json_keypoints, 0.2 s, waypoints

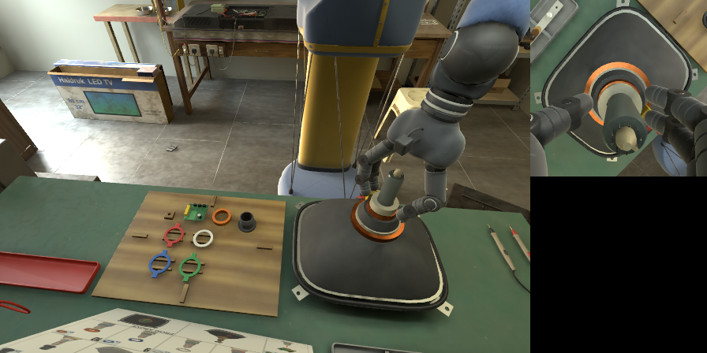R 845 -26 231, 10 -16 -98, -77 -63 2, 57, tips 0 -40 177, 15 38 178, -15 41 178. Base. Camera 1207 -216 625, -71 -9 -70, -11 99 -1
{"arm": {"points": [832.6, -7.8, 348.5, 874.3, -2.2, 229.7, 814.9, -50.8, 231.4], "thumb": [0.0, -39.7, 176.5], "index": [15.2, 37.9, 178.2], "middle": [-15.2, 41.2, 177.7]}, "base": [0.0, 0.0, 0.000]}

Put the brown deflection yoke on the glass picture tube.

{"arm": {"points": [841.8, -19.9, 370.2, 883.1, -14.7, 251.5, 824.9, -62.4, 253.0], "thumb": [0.0, -39.4, 177.0], "index": [15.2, 37.7, 178.2], "middle": [-15.2, 38.6, 178.2]}}
